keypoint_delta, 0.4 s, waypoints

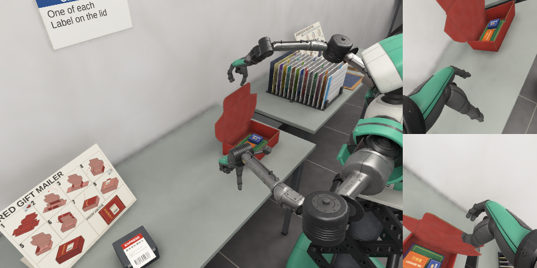R 134 572 1195, -9 99 8, -75 -13 65, 39, tips 15 20 124, 24 74 125, 6 74 125, -10 40 66, -21 39 60. L 84 782 778, 1 100 -6, 26 -6 -96, 96, tips 15 12 123, 24 -101 126, 7 -107 125, -10 -40 66, -21 -39 59. Base. Camera 930, -3 59 81, 100 6 0

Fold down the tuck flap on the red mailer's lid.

R501557499502500498496499504t500499500i500500500m500500500r500501500l500500500 L500500500t500499500i500496499m500500500r500499500l500500500 B500500500
